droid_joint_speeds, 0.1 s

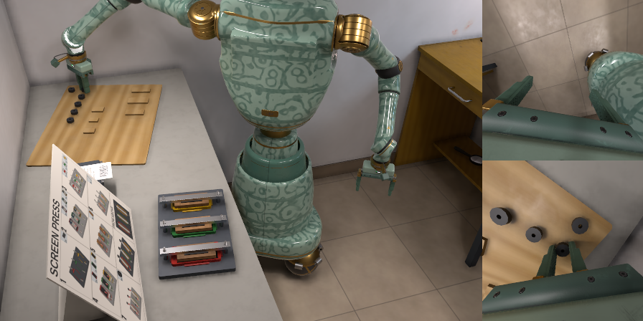R joints 74 116 -111 71 138 -63 -11, 87 -752 822, 0 0 -100, -50 -87 0, 25. L joints -41 27 5 97 43 -55 13, 83 406 528, 1 0 -100, 0 -100 0, 110. Torso joints 267. Base. Camera 1544 232 1744, -77 -18 -61, -23 97 0

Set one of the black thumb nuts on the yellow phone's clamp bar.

[-0.02, 0.03, 0.02, 0.05, -0.01, 0.00, 0.01, 0.86, 0.00, 0.00, 0.00, 0.00, 0.00, 0.00, 0.00, 0.00, 0.000, 0.000, 0.000, 0.00]
